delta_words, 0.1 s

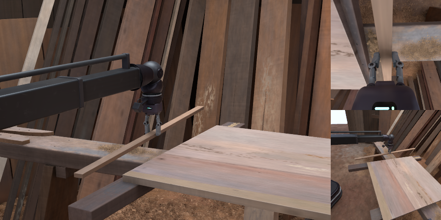R -51 444 1642, 0 100 0, -90 0 43, 26. Camera 541, 0 22 98, 100 2 0

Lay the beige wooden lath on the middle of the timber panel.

R right 22 up 1 near 14 close 11
